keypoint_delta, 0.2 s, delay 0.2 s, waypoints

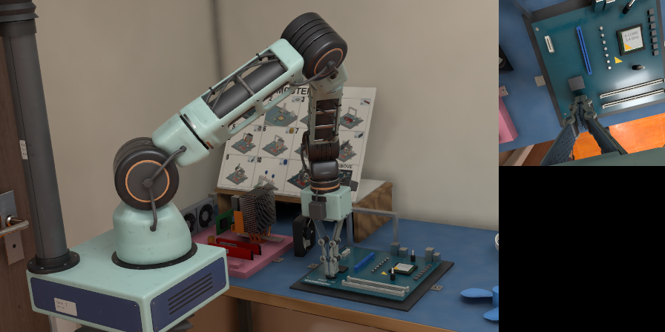R 127 699 1647, 2 100 2, 83 -1 -56, 0. Base. Camera 726, -2 27 96, 100 8 0

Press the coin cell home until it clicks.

R498491498474499517524499483 B500500500
